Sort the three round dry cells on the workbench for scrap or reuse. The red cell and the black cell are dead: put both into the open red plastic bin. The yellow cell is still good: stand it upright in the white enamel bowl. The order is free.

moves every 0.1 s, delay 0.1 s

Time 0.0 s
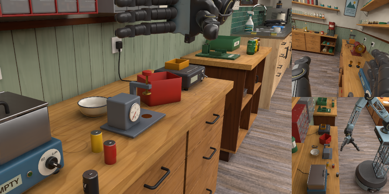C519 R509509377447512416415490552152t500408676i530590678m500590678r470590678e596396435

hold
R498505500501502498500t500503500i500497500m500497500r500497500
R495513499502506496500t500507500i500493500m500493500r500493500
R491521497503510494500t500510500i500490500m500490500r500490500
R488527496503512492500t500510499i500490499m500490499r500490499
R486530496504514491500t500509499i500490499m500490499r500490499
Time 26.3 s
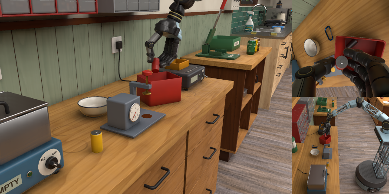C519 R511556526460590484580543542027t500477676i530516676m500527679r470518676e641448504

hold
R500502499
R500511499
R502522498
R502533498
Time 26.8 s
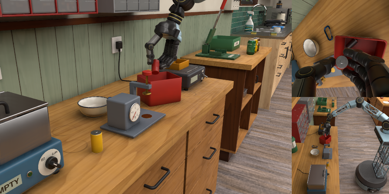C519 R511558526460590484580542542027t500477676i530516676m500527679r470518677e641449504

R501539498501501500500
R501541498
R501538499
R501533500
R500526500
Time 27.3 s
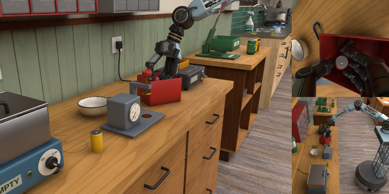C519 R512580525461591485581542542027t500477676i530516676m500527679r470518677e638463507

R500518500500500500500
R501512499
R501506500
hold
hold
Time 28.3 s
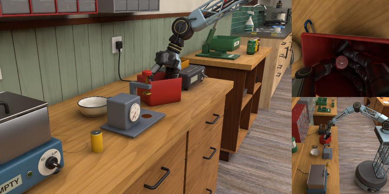C519 R512587525461591485581542542029t500476676i530516676m500528679r470518677e637466507

Rt500499500m500500499r500502500
Rt500497500i500504500m500502499r500504500
Rt500492500i500509501m500506500r500508501
Rt500491500i500512502m500507500r500510501
Rt500494500i500510502m500504500
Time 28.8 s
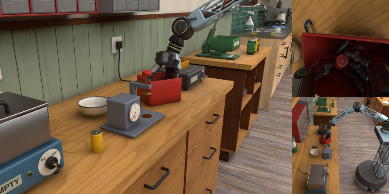C519 R512587525461591485581542542036t500472676i530520676m500531678r470523677e637466507

hold
Ri500503500m500499499r500502500
Rm500499499
Ri500501500m500499500r500501500
R500497500m500499500
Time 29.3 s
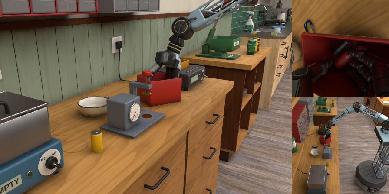C519 R512587525461591485581542542045t500466676i530531678m500535678r470531678e637466507

R500486499
R500474499
R500462499501500500500m500499500
R499455498m500498500e505468495
R497450495501500500500m500497500e504462492
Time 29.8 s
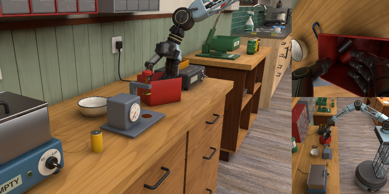C519 R512575525460591486581542542045t500466676i530531678m500534678r470531678e638459506

R495451491502501500500
R490457481504501500500
R485465472505501501500
R484475463506501500500
R487484460507501499500
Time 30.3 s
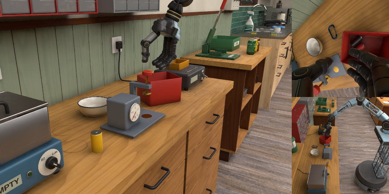C519 R507552516459591493581540543042t500466676i530531678m500532678r470531678e638438500

R491492465507501499500
R495496474505501499500
R498498486
hold
hold
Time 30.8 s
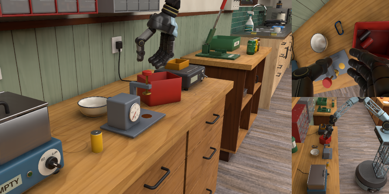C519 R504549502461592502582535545042t500466676i530531678m500532678r470531678e629423489

hold
R500500500
hold
Rt500497501i500505502m500503501r500505502
Rt500484504i500521503m500517504r500523504
Rt500462505i500553501m500534504r500556500
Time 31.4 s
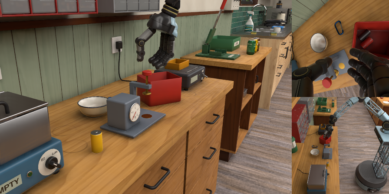C519 R504549503461592501582535545045t500465677i530534679m500533679r470534679e629423489

Rt500448500i500577484m500548500r500571488
Rt500456496i500568476m500542496r500561480
Rt500474494r500539479
Rt500488495i500517488
Ri500507495r500510492
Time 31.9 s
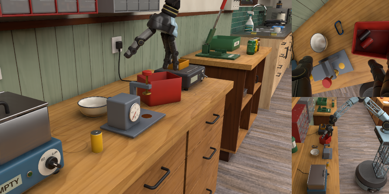C519 R504549503461592501582535545152t500411678i530620660m500589679r470618663e629423489

hold
R500496497503501500500t500501500m500497500
R499489494507502500500t500506500m500494500e485471473
R496483483511502499500t500509500m500491500e478461461
R494482470513502499500t500511499m500490499e475460455
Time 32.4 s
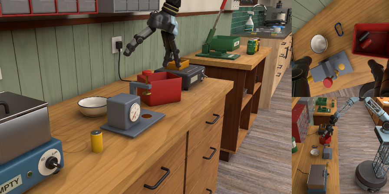C519 R503545500461592510583530546146t500414676i530623658m500583679r470624657e624414480

R493483461513503500500t500510499m500490499e475464453
R492485456512503500500t500508500m500490500e477472458
R490487452512503500500t500506500m500490500e477479461
R488491450512503501500t500506500m500489500e473483459
R487496447511503500500t500507500m500489500e470488457
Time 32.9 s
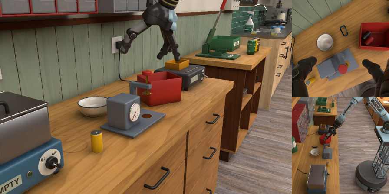C519 R499538480461587530585522548120t500425676i530623658m500568678r470624657e614401462

R485501447511503500500t500508500m500489500e467496460
R484508448510502500500t500508500m500489500
R482514450509502499500t500508500m500489500
R482519451508502499500t500508500m500489500
R481523453508502499500t500509500m500488500
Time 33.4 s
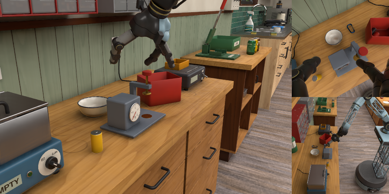C519 R491542454463581546587513547092t500436676i530623658m500551678r470624657e597401443

R481525456507502499500t500509500m500488500
R481528457507502499500t500510500m500495500
R480530459507502499500t500509500m500495500
R480531460506502499500t500509500m500496500
R480532461505501499500t500510500
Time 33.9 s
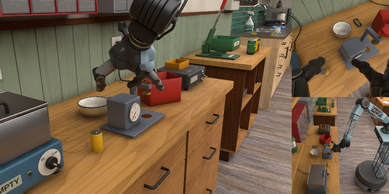C519 R480557429467574558589504545066t500450676i530623658m500539678r470624657e572420425

R481532463505501500500t500511500m500498500
R482531465505501500500t500502499i500501499m500495499
R486526471504501499500t500501500m500499500
R490519479503500499500t500503500i500502498m500501500
R494510489t500504500i500502498m500497500
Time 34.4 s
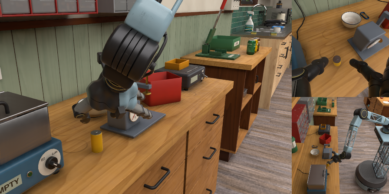C519 R472571413469571564590499544055t500456676i530622659m500535678r470624657e560435413

R498503496501500501500t500508499i500499501m500489498r500494505
R500499500500500501500t500502500i500502498m500502500r500501500
R501500501t500501500i500503497
R500501502m500507501
R498510505i500504496
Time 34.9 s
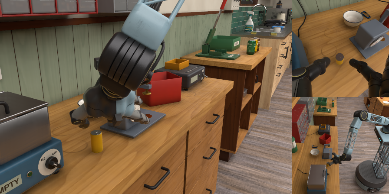C519 R471573412469570565590500544051t500461676i530622660m500535678r470624658e558439410

R495520510499500500500
R494529514
R494530516
R495524511
R496516507
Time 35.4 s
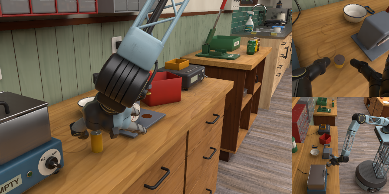C519 R468586418469570564590500544052t500461676i530622660m500536678r470624657e555449412

R499508504
R500502502
hold
hold
Rt500503500i500503497m500497500
Rt500507500m500494500
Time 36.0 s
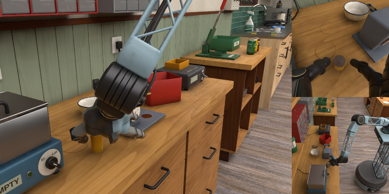C519 R467588419469570564590500544052t500461676i530622660m500536678r470624657e555451413

Rt500510500m500491500
Rt500511500m500489500
Rt500512500m500488500
Rt500502499i500503497m500497499r500499501
Rt500507497i500500499m500489496r500495505
